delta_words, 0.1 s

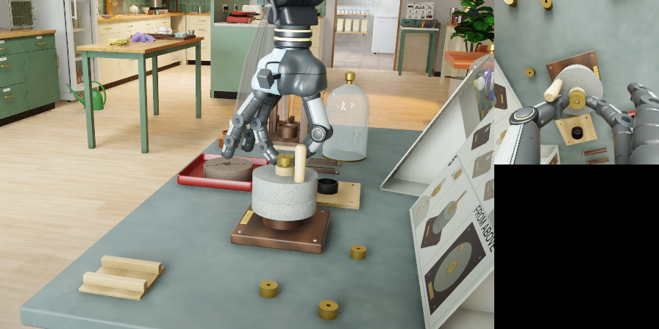R 72 252 872, -1 100 0, -85 0 53, 23, tips 0 -23 174, 30 98 175, 0 23 177, -30 96 176. Camera 1190, 1 30 96, 100 -2 0

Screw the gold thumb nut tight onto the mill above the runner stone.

R right 0 tipaway 0 open 1t500499500i500501500m500501500r500501500
